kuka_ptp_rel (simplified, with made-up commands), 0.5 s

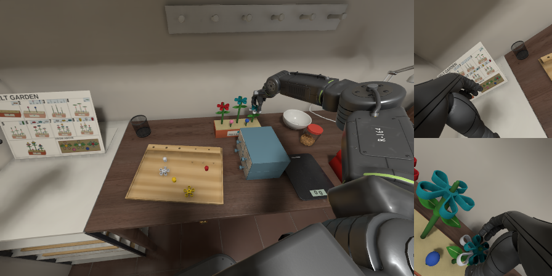R joints 101 57 -120 61 92 -39 23, 642 -492 161, 0 0 -100, 97 -25 0, 49, tips 12 8 105, 20 70 105, 5 70 105, -8 34 55, -18 32 50. L joints 155 78 -133 120 88 -74 40, 459 336 353, 0 0 -100, -100 0 0, 81, tips 13 10 103, 18 -89 104, 3 -90 105, -11 -90 102, -24 -88 86. Torso joints 676. Base. Head -21 46. Camera 129 -29 597, 65 -25 -72, -35 -93 0

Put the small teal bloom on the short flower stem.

R: GRIP(36.8)
R: SET_thumb({thumb_x 1.0, thumb_y 3.4, thumb_z 0.0})
R: SET_index({index_x 0.0, index_y -6.9, index_z 0.0})
R: SET_middle({middle_x 0.0, middle_y -8.5, middle_z 0.0})
